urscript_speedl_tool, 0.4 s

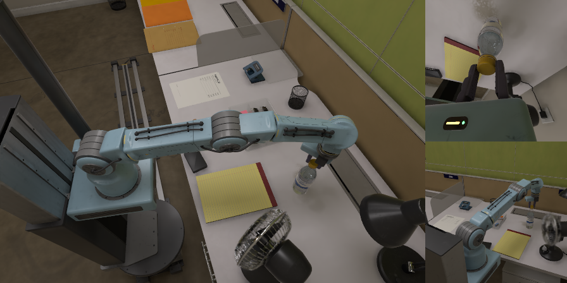R 349 783 450, -1 100 2, 80 1 -61, 30. Base. Camera 1000, -2 81 58, 100 3 0

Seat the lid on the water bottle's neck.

speedl(in_tool([0.000, 0.000, 0.000, 0.00, 0.00, 0.00]), a=5)
rq_move(255)
set_base([0.000, 0.000, 0.000])
